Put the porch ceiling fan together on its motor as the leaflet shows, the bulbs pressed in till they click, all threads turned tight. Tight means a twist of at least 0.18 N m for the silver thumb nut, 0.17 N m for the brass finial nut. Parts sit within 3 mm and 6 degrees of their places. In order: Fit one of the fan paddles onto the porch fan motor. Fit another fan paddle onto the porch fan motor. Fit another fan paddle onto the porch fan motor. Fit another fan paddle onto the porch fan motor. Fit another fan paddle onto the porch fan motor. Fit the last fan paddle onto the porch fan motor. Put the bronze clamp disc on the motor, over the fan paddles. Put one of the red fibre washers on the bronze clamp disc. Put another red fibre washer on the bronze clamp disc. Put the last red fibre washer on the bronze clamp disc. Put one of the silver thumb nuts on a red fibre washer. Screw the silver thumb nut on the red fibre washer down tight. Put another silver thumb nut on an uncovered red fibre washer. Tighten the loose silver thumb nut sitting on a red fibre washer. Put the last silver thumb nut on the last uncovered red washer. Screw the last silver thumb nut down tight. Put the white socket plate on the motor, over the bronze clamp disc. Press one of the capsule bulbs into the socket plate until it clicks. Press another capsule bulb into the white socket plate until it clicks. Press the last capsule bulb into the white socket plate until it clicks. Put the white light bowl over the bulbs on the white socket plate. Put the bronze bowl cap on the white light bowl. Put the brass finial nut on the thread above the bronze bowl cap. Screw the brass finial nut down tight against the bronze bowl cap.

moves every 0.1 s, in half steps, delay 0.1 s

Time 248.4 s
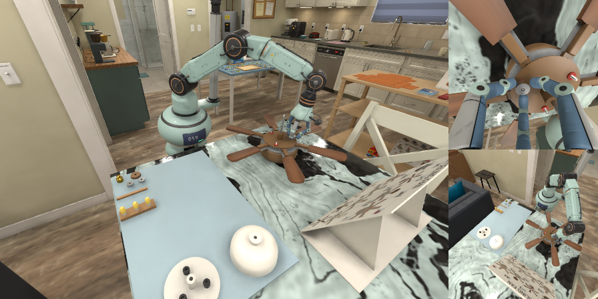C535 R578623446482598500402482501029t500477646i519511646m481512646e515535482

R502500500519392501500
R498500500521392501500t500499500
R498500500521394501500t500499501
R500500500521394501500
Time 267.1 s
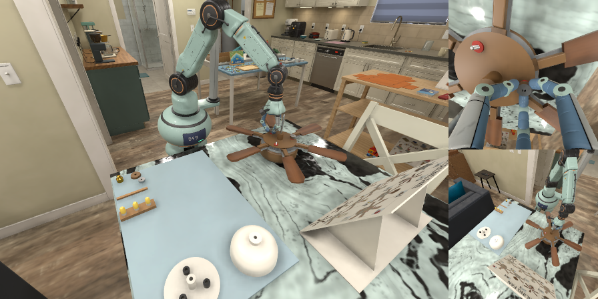C535 R556622459503600495480506598020t500483646i517510646m485510646e492508491

R497504503491554488500t501509496i491496496
R497504503494580485500
R499504502500598485500
R498504500507608486500t501509496i492497498
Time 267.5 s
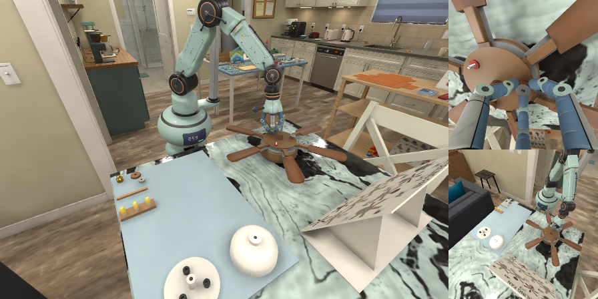C535 R556622459508599487526511596020t500483646i516510645m484509646e490506493

R498502500511610485500
R500502500511610485500
R500504502509610485500
R500504502509610485500
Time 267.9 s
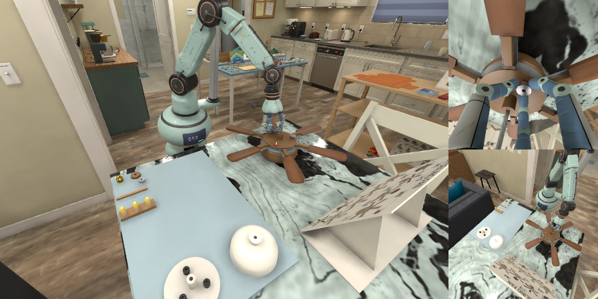C535 R556622459508599487589499545020t500483646i516510646m484510646e489506493

R500502502510610483500t501509496i491496496
R502502500510610483500
R502502500511612485500
R502502500511612485500
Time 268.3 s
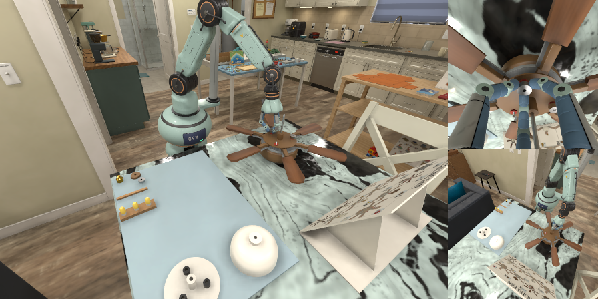C535 R555622459508599487593488465020t500484646i517510646m484510646e489505494

R502502500509612485500
R504502499508612483500
R504502499508610483500t501507497
R501502498510610483500
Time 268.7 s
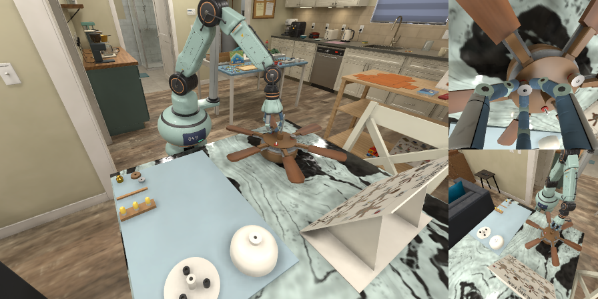C535 R555623459508599486534485407020t500484645i517510646m485510646e489506494

R501502498510610483500
R501502498509612485500
R501502498509610485500
R501502496508610483500t501508497i488497495m509492495
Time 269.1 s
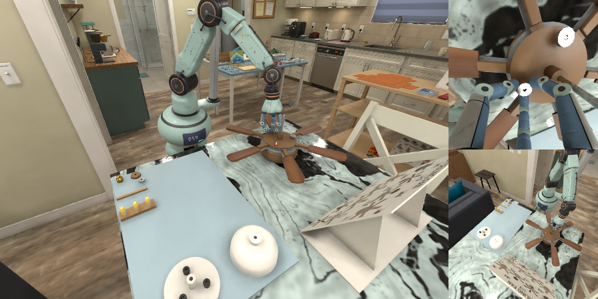C535 R556623459507599487453492412020t500483646i518510647m486510645e489506494

R501502496510612483500
R499502496511612485500
R499502496509612485500
R499502496509604485500
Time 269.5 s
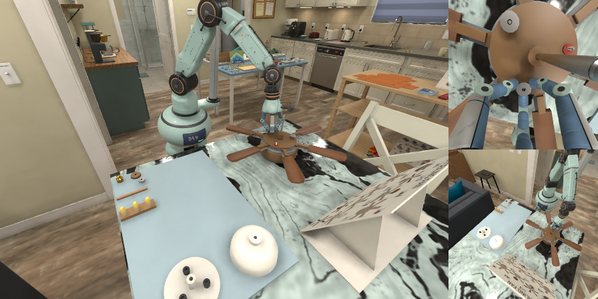C535 R556623459508599487403504476020t500482647i517510646m485508645e489506494

R499500496506564490500t501510496i490497496m510495496
hold
R499502496500504500500
hold
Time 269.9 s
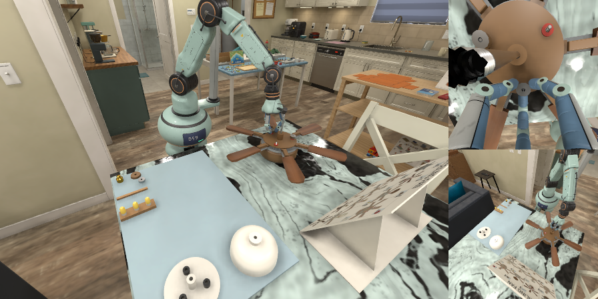C535 R556623459508599487402510514020t500482647i516510646m485509646e489506493

Rt501508496i493497497m508496497
Rt500503499i498499499m503499499
R498502499498498500500t500499500i501501500m499500500
R498502499498494500500t500497500i503502500m497501500
R500500500496484501500t500495500i504503500m496503500
R500498500489450505500t500494499i504502500m495504500
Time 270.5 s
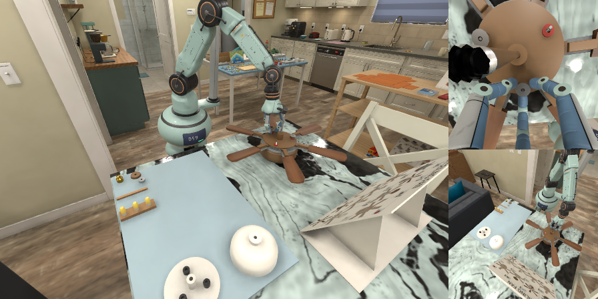C535 R556623459508599487401510511025t500479647i518511646m482509646e489506494

R500498500484412510500m496503501
R499498502486396516500t500498500m498501501
R500500500488392518500
R500500500488392518500
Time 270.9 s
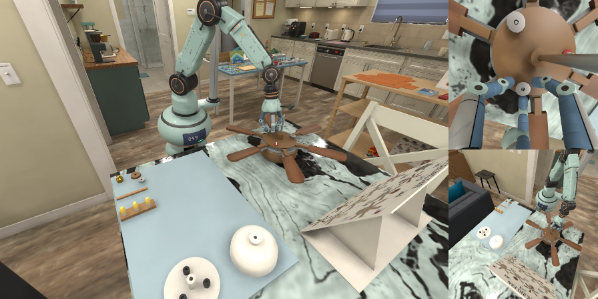C535 R556622459510598483415499447034t500474647i521512646m478512647e489505495

R500500500488394518500
R500500500488392519500
R500500500488392519500
R500500500488392519500
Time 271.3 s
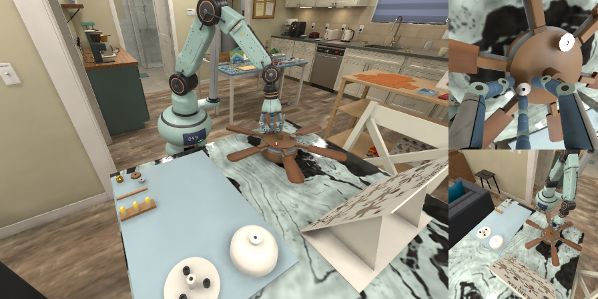C535 R556622459510598483482485403034t500474647i521512646m478512647e488505495

R500500500488392519500
R500500500488392519500
R500500500488394518500
R500500500488392518500
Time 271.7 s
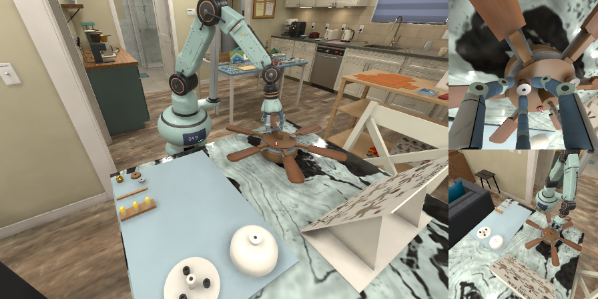C535 R556622459510598483561480423034t500474647i521512646m478512647e488505495

R500500500488392519500
R500500500488392519500
R500500500488392519500
R500500500487392520500
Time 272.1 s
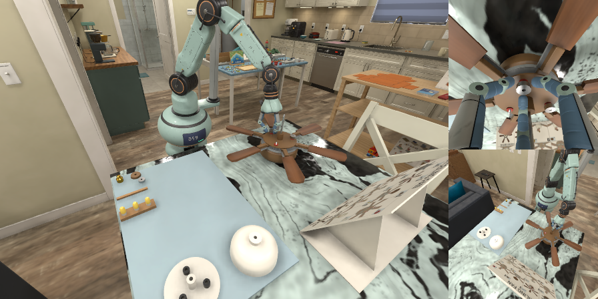C535 R556622459510598483599489495034t500475647i521512646m478512647e488505495

R500500500487392520500
R500500500488394519500
R500500500488392519500
R500500500488392518500
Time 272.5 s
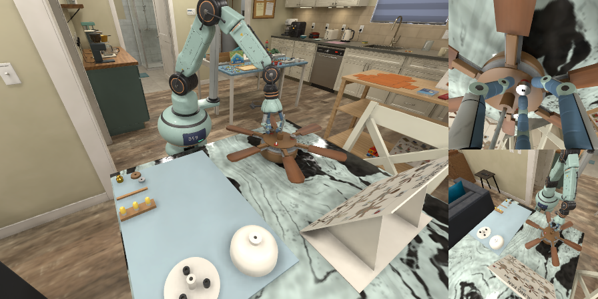C535 R556622459510598483572505570034t500474647i521512646m478512647e488505495

R500500500488390518500
R500500500488392519500
R500500500488394519500
R500502500488392519500
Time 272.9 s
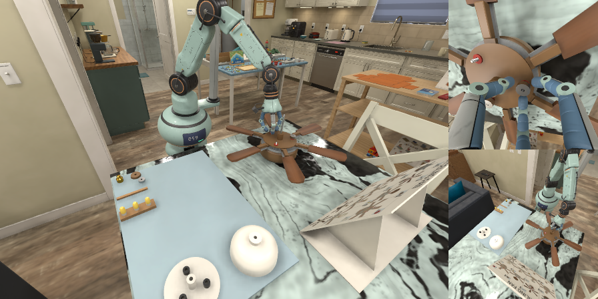C535 R556622459510598483495517598034t500475647i521512646m478512647e488505495

R500502500490392519500
R502502500493392520500
R502502500495398520500
R500502500499438511500
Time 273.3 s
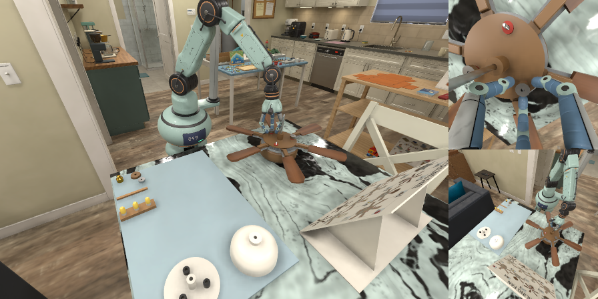C535 R556623459508599485423516562034t500475647i521512646m478512647e489505494

R500500498500478502500
R500500498500496500500
R500500500
Rt500506500i496497500m505498500
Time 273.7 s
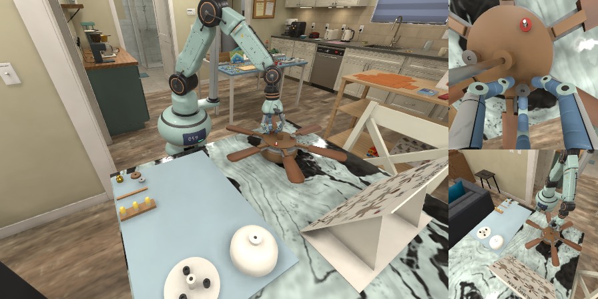C535 R556623459508599487413513547034t500475647i521512646m478512647e489506493

R500500500500502500500i492495500
R500500500500506500500t500506500i496498500m505498500
R500500500501514498500t500506500i496498500m505497500
R500500500503528495500t500502499i498499499m502499499
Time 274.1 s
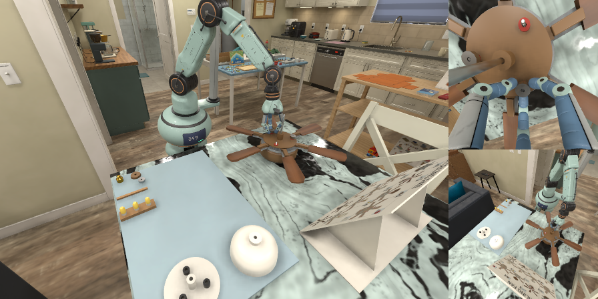C535 R556623459508599486414514550024t500480647i517510647m482511647e490506493

R500500500504554493500t500504498i493496497m505496497
R500500500508578490500t500506496i491495495m507494495
R500500500509596487500i491496496m507494496
R500500500509604485500t500507497i490496496m508494496
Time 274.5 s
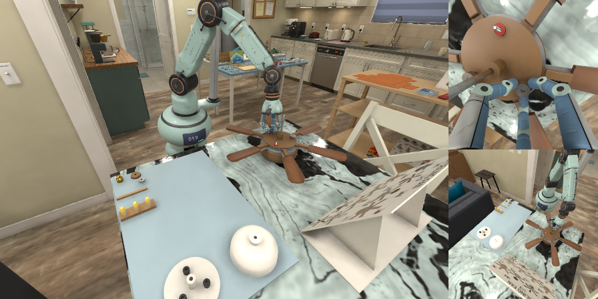C535 R556623459508599487447515583021t500481646i516508646m484510646e490506493

R500498500509606485500t500508497i489496496m509493496
R500498500509608485500i489495495m509493495
R500498500511608485500
R500500500511606485500i489495495m510493494
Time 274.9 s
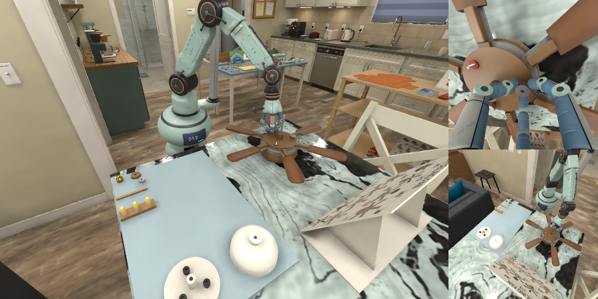C535 R556623459508599486526511596021t500482646i516508646m484510647e490506494

R500500500509606485500
R500498500509608485500
R500500500511608485500
R500500498511608485500
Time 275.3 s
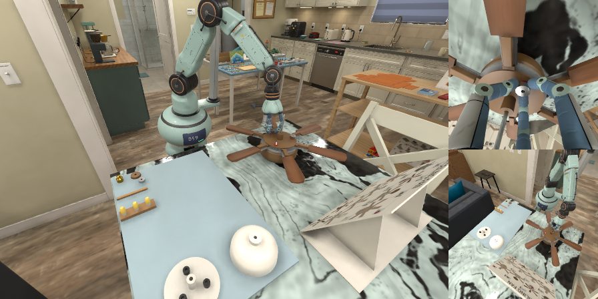C535 R556623459508599486588500547020t500482646i516508646m484510647e490506494

R500500498509608485500
R500500500509606485500
R500500500508606483500
R500500498508606483500
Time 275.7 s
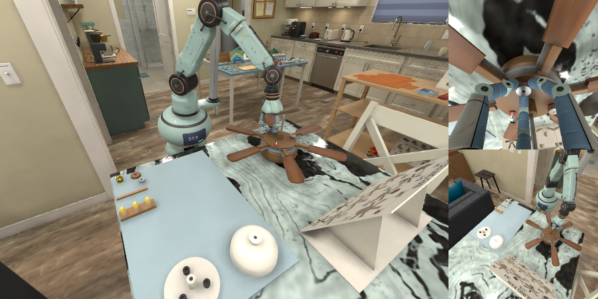C535 R556623459507599487594489468020t500483646i516509646m484511646e490506493

R500498498509608485500i487495494m509492494
R501500498511608485500
R500500498509608485500
R500498498508608483500
